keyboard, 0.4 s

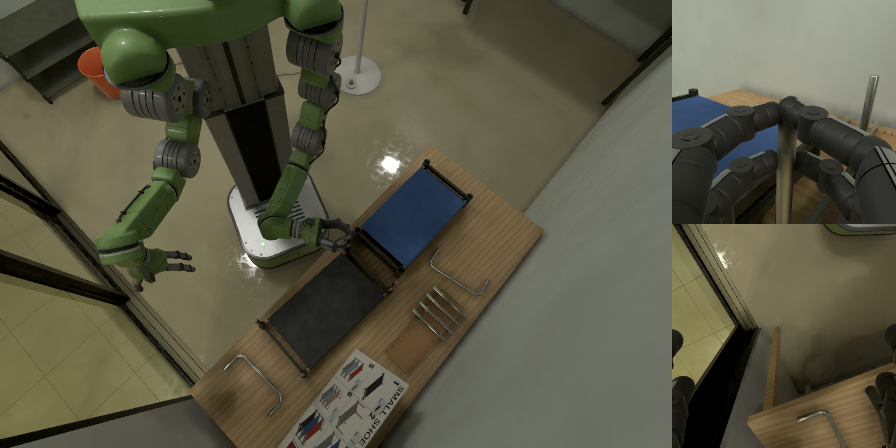R -454 1064 241, 0 100 0, 92 0 39, 126, tips 18 -74 147, 18 74 147, -18 74 147, -18 -74 147. L 76 1137 379, 99 -2 -15, -15 -1 -99, 0, tips 23 3 146, 18 -8 147, -18 -10 146, -18 13 146. Base. Camera 1303, 3 94 35, 100 -3 0

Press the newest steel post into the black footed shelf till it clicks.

L> r4 thumb 0 -3 -2 index 0 4 -3 middle 0 4 -3 ring 0 -4 -3
